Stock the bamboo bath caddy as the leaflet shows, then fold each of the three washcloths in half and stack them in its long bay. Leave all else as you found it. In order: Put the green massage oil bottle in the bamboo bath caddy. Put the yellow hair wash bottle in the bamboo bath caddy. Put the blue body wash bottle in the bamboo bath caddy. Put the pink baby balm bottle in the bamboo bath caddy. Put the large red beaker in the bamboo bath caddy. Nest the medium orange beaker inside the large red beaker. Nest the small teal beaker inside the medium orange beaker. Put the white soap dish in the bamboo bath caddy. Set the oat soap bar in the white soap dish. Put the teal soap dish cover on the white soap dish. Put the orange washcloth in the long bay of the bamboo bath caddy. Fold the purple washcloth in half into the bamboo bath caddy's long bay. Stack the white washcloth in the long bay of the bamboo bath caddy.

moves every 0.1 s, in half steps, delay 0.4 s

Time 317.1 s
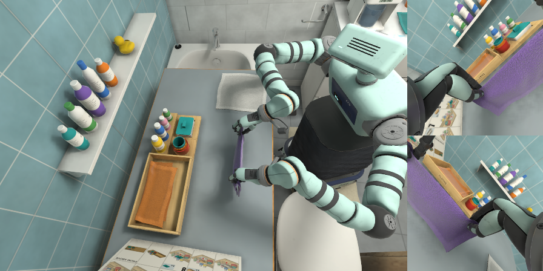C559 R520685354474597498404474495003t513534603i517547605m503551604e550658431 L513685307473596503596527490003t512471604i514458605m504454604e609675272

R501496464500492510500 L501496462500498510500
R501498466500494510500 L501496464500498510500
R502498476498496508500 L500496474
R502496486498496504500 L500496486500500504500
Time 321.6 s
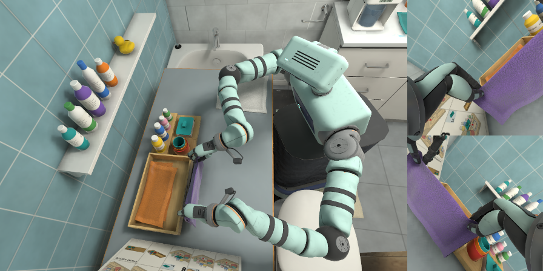C559 R476685328460592494409460486003t513534603i517548606m503551604e512661409 L469685281460591504591540491003t512471604i514458605m504453605e575678259

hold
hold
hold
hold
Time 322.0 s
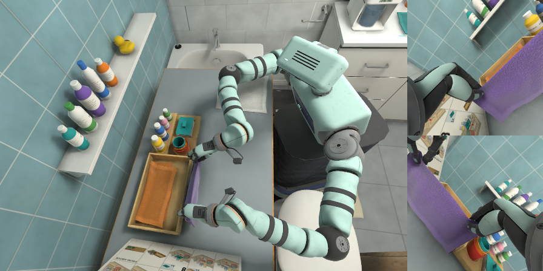C559 R476685328461592494409460486003t513534603i517548606m503551604e512661409 L469685281460591504591540491003t512471604i514458605m504453605e575678259

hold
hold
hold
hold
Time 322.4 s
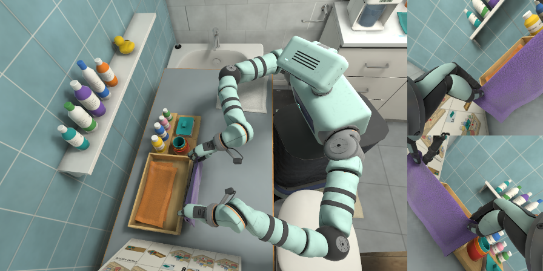C559 R476685328460592494409460486003t513534603i517548606m503551604e512661409 L469685281460591504591540491003t512471604i514458605m504453605e575678259

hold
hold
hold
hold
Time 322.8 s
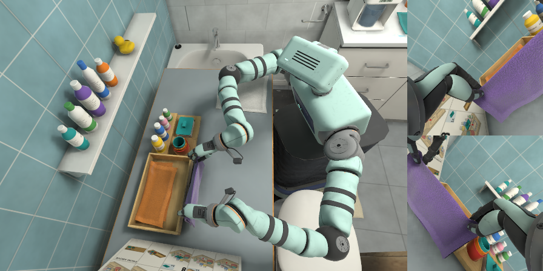C559 R476685328460592494409460486003t513534603i517548606m503551604e512661409 L469685281460591504591540491003t512471604i514458605m504453605e575678259

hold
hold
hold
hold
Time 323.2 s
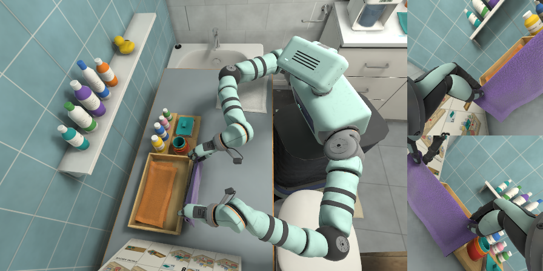C559 R476685328461592494409460486003t513534603i517548606m503551604e512661409 L469685281460591504591540491003t512471604i514458605m504453605e575678259

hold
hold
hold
R498498504 L498496504
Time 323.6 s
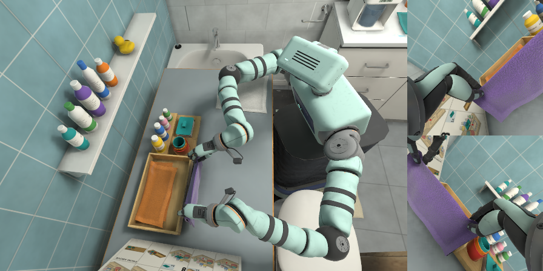C559 R476685328460592494409460486003t513534603i517548606m503551604e512661409 L469685281460591504591540491003t512471604i514458605m504453605e575678259

R494498504500500502500 L494498504500500502500
R486500506500500504500 L486502504500500504500
R478504506498498506500 L478504506500500506500
R474506506498498506500 L476504506500500506500
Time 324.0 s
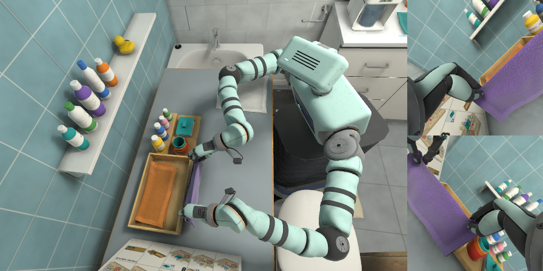C559 R476685328460592494409460486003t513534603i517548606m503551604e512661409 L469685281460591504591540491003t512471604i514458605m504453605e575678259

R474504508498500506500 L474504506500498506500
R474504508498500506500 L474502506500498506500
R474504508500498506500 L476502506500500506500
R474504508500498506500 L476504508500500506500
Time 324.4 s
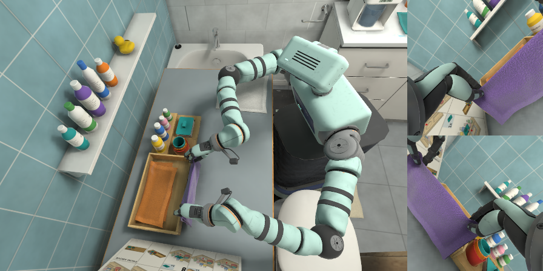C559 R473686328458591493411458486003t513534603i517548606m503551604e512662410 L466686281458590504590543491003t512471604i514458605m504453605e573680260

R474506508498498506500 L474504506500498506500
R474506506498500506500 L474506506500500506500
R474506506 L474508506
R474508508498500504500 L474508506500500504500
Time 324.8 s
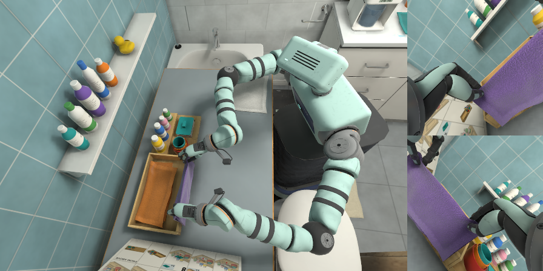C559 R466688329454589492413454485003t513534603i517548606m503551604e511664412 L459688282454589505588547492003t512471604i514458605m504453605e568683262

R476508508 L476506508500498506500
R476508508500500504500 L476506508
R476508508500500504500 L474506506500500504500
R474508508498500504500 L474508506
